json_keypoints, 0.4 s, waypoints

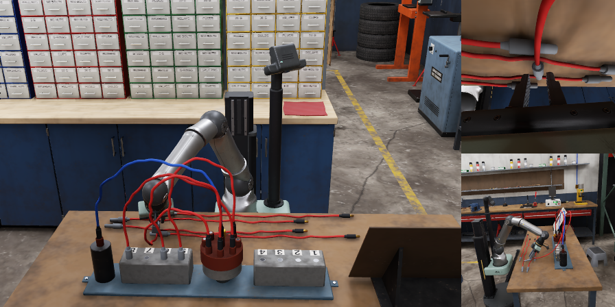R 405 -274 42, -59 -14 -80, 22 -97 0, 25. Base. Camera 1818 38 917, -91 -4 -41, -3 100 -2
{"arm": {"points": [475.5, -257.1, 137.5, 399.8, -251.9, 41.9, 409.8, -295.3, 42.0]}, "base": [0.0, 0.0, 0.000]}

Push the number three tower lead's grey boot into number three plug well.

{"arm": {"points": [467.4, -260.3, 116.7, 392.3, -254.9, 20.7, 402.0, -298.3, 20.9]}, "base": [-0.1, 0.1, 0.000]}
